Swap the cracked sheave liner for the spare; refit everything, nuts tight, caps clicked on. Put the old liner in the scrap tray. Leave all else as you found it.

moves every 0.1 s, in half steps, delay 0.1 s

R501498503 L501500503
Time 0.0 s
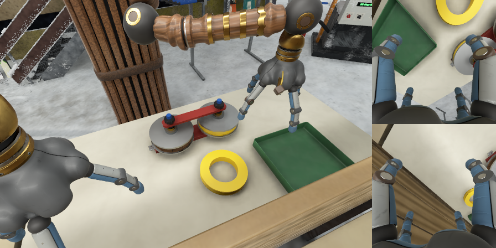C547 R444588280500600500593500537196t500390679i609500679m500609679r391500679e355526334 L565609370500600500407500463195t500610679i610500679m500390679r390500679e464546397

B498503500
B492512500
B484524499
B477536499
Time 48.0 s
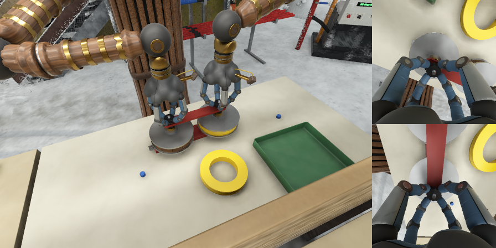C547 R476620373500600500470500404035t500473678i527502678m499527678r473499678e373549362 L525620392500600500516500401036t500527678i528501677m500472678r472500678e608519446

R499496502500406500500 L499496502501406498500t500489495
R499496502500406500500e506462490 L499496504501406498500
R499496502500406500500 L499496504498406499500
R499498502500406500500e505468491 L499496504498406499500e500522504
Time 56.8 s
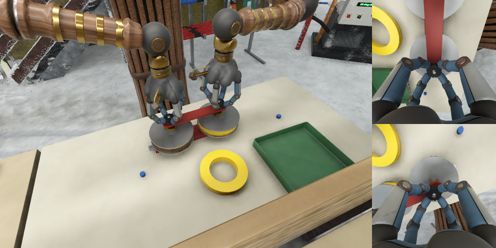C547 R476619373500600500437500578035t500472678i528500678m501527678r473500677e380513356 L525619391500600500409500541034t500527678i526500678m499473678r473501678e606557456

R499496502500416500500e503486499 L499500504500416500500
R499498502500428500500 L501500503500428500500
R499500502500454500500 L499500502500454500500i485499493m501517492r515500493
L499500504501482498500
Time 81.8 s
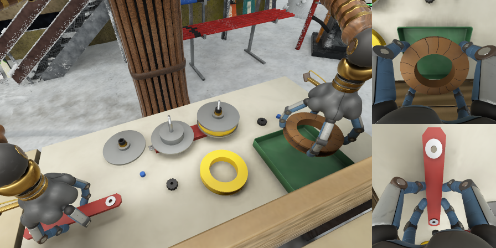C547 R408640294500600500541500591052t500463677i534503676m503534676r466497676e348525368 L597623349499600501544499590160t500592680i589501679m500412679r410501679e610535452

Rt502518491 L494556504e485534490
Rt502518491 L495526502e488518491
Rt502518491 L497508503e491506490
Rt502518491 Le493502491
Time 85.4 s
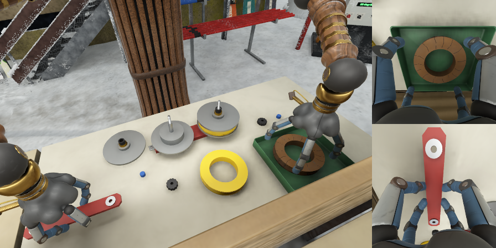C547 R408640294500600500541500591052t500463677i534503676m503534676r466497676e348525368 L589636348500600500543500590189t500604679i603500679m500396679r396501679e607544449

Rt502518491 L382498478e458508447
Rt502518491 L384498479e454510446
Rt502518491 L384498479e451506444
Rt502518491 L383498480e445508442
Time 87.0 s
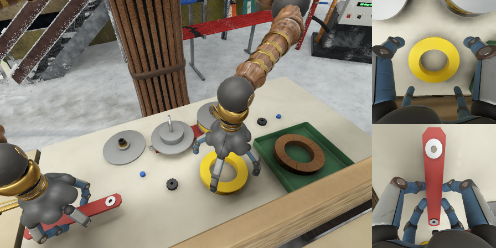C547 R408640294500600500541500591052t500463677i534503676m503534676r466497676e348525368 L524637334500600500543500590189t500604679i603500679m500396679r396501679e579547421

Rt502518491 L501526498
Rt502518491 L501536498
Rt502518491 L502542501
Rt502518491 L503542503
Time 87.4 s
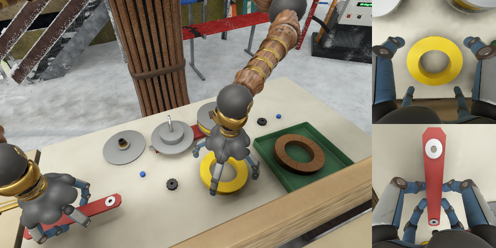C547 R408640294500600500541500591052t500463677i534503676m503534676r466497676e348525368 L524642333500600500543500590189t500604679i603500679m500396679r396501679e577550421

Rt502518491 L503534503t500496500i497500500m500503500r504499500e484516496
Rt502518491 L501520503t500490500i491500500m500509500r509499500e487506495
Rt502518491 L500510504t500488500i488500500m500512500r512500500
Rt502518491 Lt500490500i488500500m500511500r512500500
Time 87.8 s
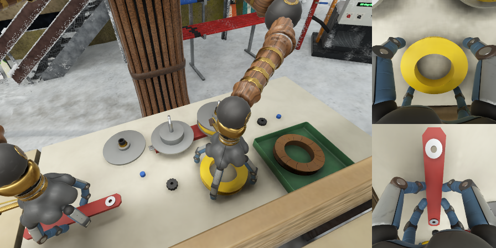C547 R408640294500600500541500591052t500463677i534503676m503534676r466497676e348525368 L524650333500600500543500590181t500600679i600500679m500400679r400500679e575553421

Rt502518491 L501500503t500494500i489500500m500511500r511500500
Rt502518491 Lt500496500i495500500m500504500r505500500
Rt502518491 Lt500506500i499500500m500499500r501500500
Rt502518491 Lt500497502i486500501m500512501r514500501
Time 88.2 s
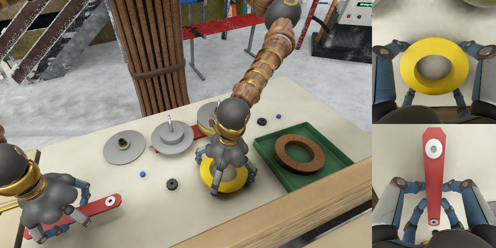C547 R408640294500600500541500591052t500463677i534503676m503534676r466497676e348525368 L524651333500600500543500590161t500591679i590500679m500411679r410500679e575553421

Rt502518491 Lt500487503i473500501m500526501r527500501
Rt502518491 Lt500479502i464499499m500535499r536500499
Rt502518491 Lt500481501r536499499
Rt502518491
Rt502518491
Rt502518491 Li465499499
Rt502518491 L503498503
Rt502518491
Rt502518491
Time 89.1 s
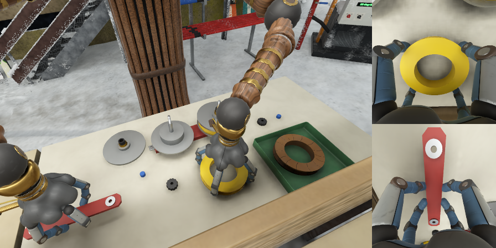C547 R408640294500600500541500591052t500463677i534503676m503534676r466497676e348525368 L524651333500600500543500590158t500591680i588501679m500413679r411501679e575553421

Rt502518491
Rt502518491
Rt502518491 L500494504
Rt502518491 L500488504
Rt502518491 L501474503
Rt502518491 L501458503
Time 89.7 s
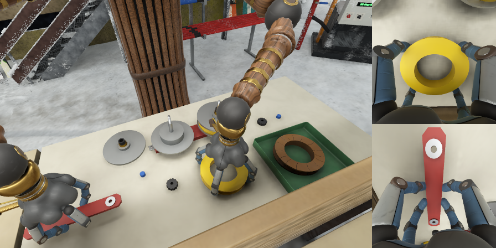C547 R408640294500600500541500591052t500463677i534503676m503534676r466497676e348525368 L524651334500600500543500590158t500591680i588501679m500413679r411501679e576553421

Rt502518491 L501434503
Rt502518491 L501402503e512454492
Rt502518491 L501382503e514440491
Rt502518491 L499376502e512438492
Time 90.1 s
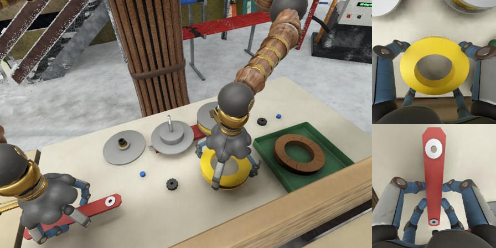C547 R408640294500600500541500591052t500463677i534503676m503534676r466497676e348525368 L524637333500600500543500590158t500591680i588501679m500413679r411501679e579547421

Rt502518491 L492382510e504446489
Rt502518491 L479394520e502450490
Rt502518491 L457426539e500466494
Rt502518491 L430458559e494488493
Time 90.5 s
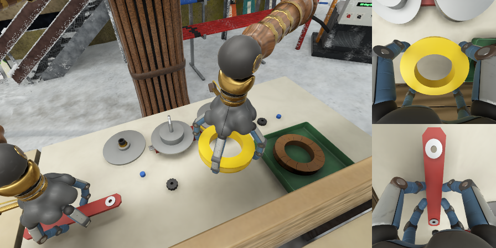C547 R408640294500600500541500591052t500463677i534503676m503534676r466497676e348525368 L522612335500600500543500590158t500591680i588501679m500413679r411501679e583534421

Rt502518491 L414482572500498500500e488500491
Rt502518491 L408492576r536498499e480506486
Rt502518491 L408496578502498501500e474514484
Rt502518491 L407498580504498501500e467512479
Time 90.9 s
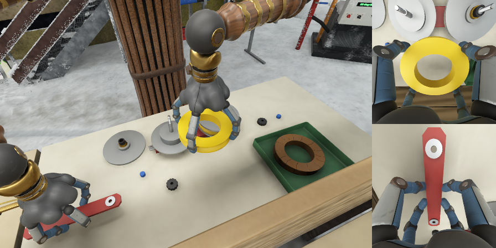C547 R408640294500600500541500591052t500463677i534503676m503534676r466497676e348525368 L505607349501600499542501591158t500591680i588501679m500413679r411501679e582532420

Rt502518491 L408500578506500502500e464512477
Rt502518491 L409504574506500502500e460516476
Rt502518491 L424526563507500505500e462528481
Rt502518491 L448556546507500505500e469544490
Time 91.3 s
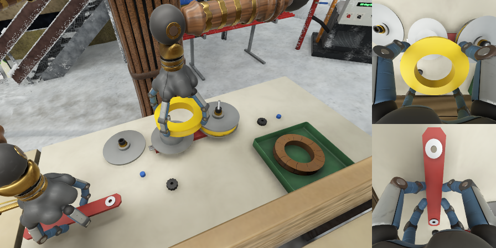C547 R408640294500600500541500591052t500463677i534503676m503534676r466497676e348525368 L484608365500600501541499591158t500591680i588501679m500413679r411501679e575535416

Rt502518491 L473580526507500503500e475556499
Rt502518491 L491590512507500503500e480554503
Rt502518491 L501576503505500504500e489544506
Rt502518491 L504548501503500503500e492532505
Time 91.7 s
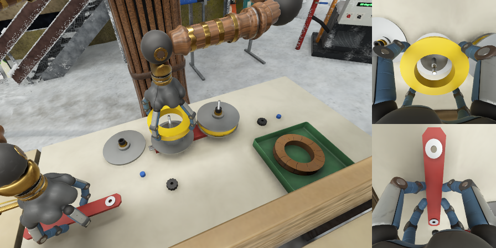C547 R408640294500600500541500591052t500463677i534503676m503534676r466497676e348525368 L476622372498600506541495591158t500590680i588501679m500413679r411501679e570545415

Rt502518491 L501524503e493516502
Rt502518491 L500510504
Rt502518491 L500506504
Rt502518491 L501502503
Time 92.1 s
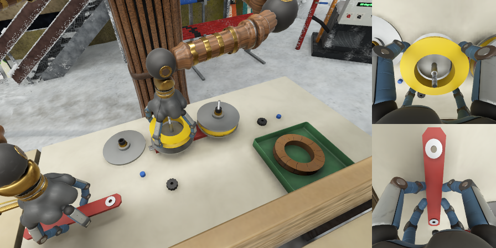C547 R408640294500600500541500591052t500463677i534503676m503534676r466497676e348525368 L476632372497600509541493591158t500590680i588501679m500413679r411501679e569550416

Rt502518491 L500500504
Rt502518491 L499498508
Rt502518491 L498498510
Rt502518491 L499500508498500499500
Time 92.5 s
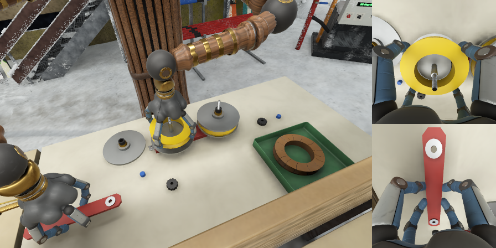C547 R408640294500600500541500591052t500463677i534503676m503534676r466497676e348525368 L476634372497600509541493591158t500590680i588501679m500413679r411501679e569551416

Rt502518491 L500502506496500499500
Rt502518491 L500504506493500497500
Rt502518491 L500504506491500496500
Rt502518491 L500504504491500496500
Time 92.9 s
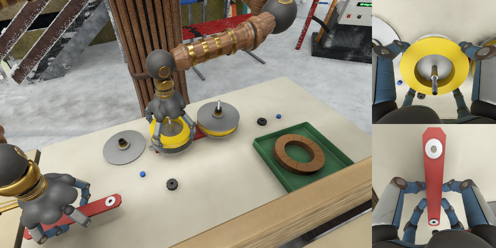C547 R408640294500600500541500591052t500463677i534503676m503534676r466497676e348525368 L476635373498600505541496591158t500590680i588501679m500413679r411501679e569551416

Rt502518491 L501502503493500497500
Rt502518491
Rt502518491 Li465498499r535497499
Rt502518491
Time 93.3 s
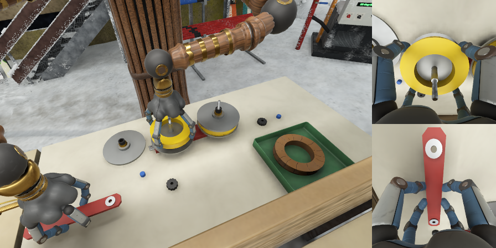C547 R408640294500600500541500591052t500463677i534503676m503534676r466497676e348525368 L476636373500600500541500591158t500590680i588501679m500413679r411501679e569551416

Rt502518491
Rt502518491 L501504503
Rt502518491 L501514503t500484501i467498499m500531499r534498499
Rt502518491 L500524504t500492501i484499501m500515501r516499501
Rt502518491 L502526505t500501500i500500501m500500501r500500501e496510500
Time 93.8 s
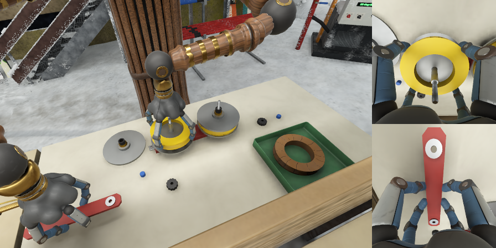C547 R408640294500600500541500591052t500463677i534503676m503534676r466497676e348525368 L476638373500600501541499591158t500590680i588501679m500413679r411500679e569552417

Rt502518491 L503518503i501500500m500499500r499500500
Rt502518491 L501504503t500502500i501500500m500499500r499500500
Rt502518491 Lt500502500i501500500m500498500r498500500
Rt502518491 Lt500503500i503500500m500497500r497500500
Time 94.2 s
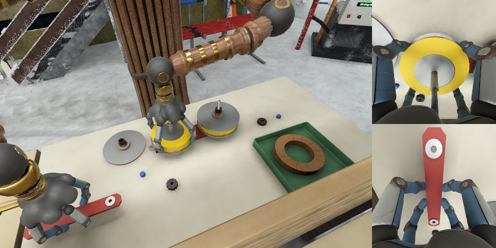C547 R408640294500600500541500591052t500463677i534503676m503534676r466497676e348525368 L476642373500600500541500591162t500593680i590501679m500411679r409501679e569554417

Rt502518491 Lt500507500i510500500m500490500r491500500
Rt502518491 L501498503t500509499i511499500m500488499r490500500
Rt502518491 Lt500506499
Rt502518491 L501496503
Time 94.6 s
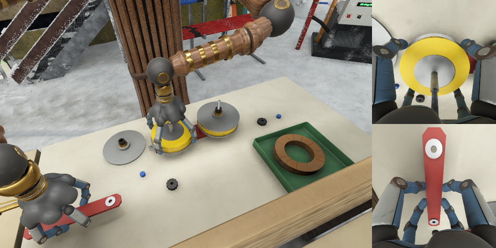C547 R408640294500600500541500591052t500463677i534503676m503534676r466497676e348525368 L476642373500600500541499591178t500600680i599501679m500402680r401501679e569554417

Rt502518491 L501488503
Rt502518491 L501476503
Rt502518491 L501456503
Rt502518491 L501436503t500495500i497500500m500504500r503499500e504466491
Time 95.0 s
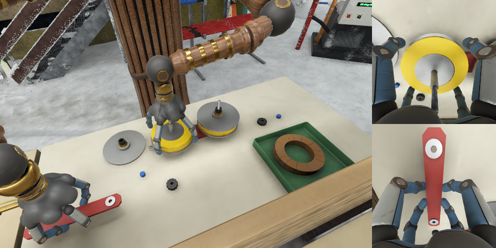C547 R408640294500600500541500591052t500463677i534503676m503534676r466497676e348525368 L476641373500600500541499591184t500602679i602500679m500398679r398501679e569553417

Rt502518491 L501414503t500489500i492500500m500509500r509499500e506456490
Rt502518491 L493398502t500488500i489500500m500512500r512500500e499450485
Rt502518491 L472402500i489500500m500512500r511500500e480452475
Rt502518491 L444420495t500495500i489500500m500512500r512500500e454462465
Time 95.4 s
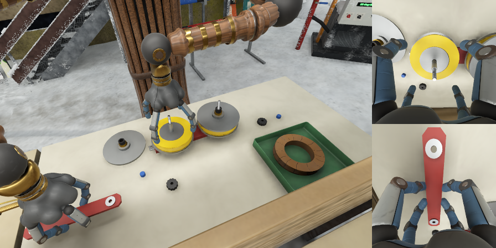C547 R408640294500600500541500591052t500463677i534503676m503534676r466497676e348525368 L476625373500600500541500591171t500595679i597500679m500404679r404500679e571544415

Rt502518491 L413454492t500496500i489500500m500512500r512500500e422480457
Rt502518491 L390480490t500495500i489500500m500512500r512500500e400494455
Rt502518491 L380494490t500494500i489500500m500512500r512500500e392498458
Rt502518491 L381500490t500492500i489500500m500512500r512500500e387502465
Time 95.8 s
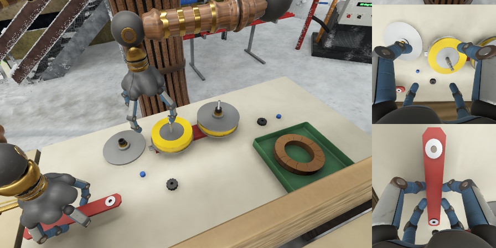C547 R408640294500600500541500591052t500463677i534503676m503534676r466497676e348525368 L461611371500600501541499591149t500587679i583500679m500419679r418500679e555538406

Rt502518491 L383504491t500491500i488500500m500512500r512500500e384504472
Rt502518491 L390514491t500491500i488500500m500512500r512500500e389508481
Rt502518491 L412542494t500491500i488500500m500512500r512500500e411520491
Rt502518491 L441570497t500491500i488500500m500512500r512500500e437536501
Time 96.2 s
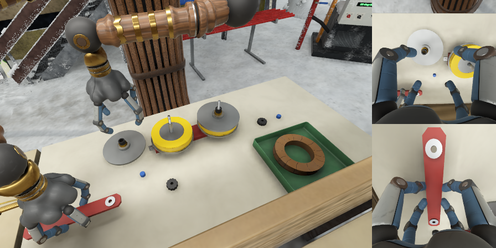C547 R408640294500600500541500591052t500463677i534503676m503534676r466497676e348525368 L432612368501600501541498591122t500576679i568500679m500434679r433500679e530538400

Rt502518491 L473588498t500489500i488500500m500512500r512500500e467546509
Rt502518491 L496590500t500488500i487500500m500512500r512500500e485550511
Rt502518491 L503570503t500488500i487500500m500510500r511500500e494540510
Rt502518491 L505542504t500488500i494500500m500505500r505500500
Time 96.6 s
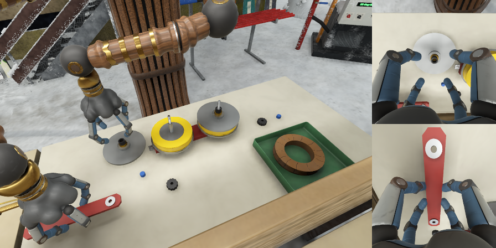C547 R408640294500600500541500591052t500463677i534503676m503534676r466497676e348525368 L423627367501600501541498591099t500565679i556500679m500447679r446500679e521546401

Rt502518491 L504516501t500487500i494500500m500504500r504500500
Rt502518491 Lt500499499i497500499
Rt502518491 L501498503t500495498i488500497m500511497r511500497
Rt502518491 Lt500497500i499500500m500501500r501500500
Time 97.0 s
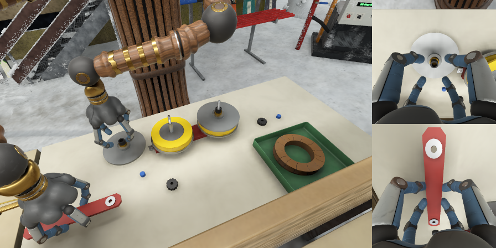C547 R408640294500600500541500591052t500463677i534503676m503534676r466497676e348525368 L424635367500600501541499591075t500550679i546500679m500455679r454500679e521550401

Rt502518491 Lt500496500
Rt502518491 Lt500497501
Rt502518491 L503510503t500497499i496500499m500504499r504500499
Rt502518491 L504524506t500491497i485500495m500515495r515500495
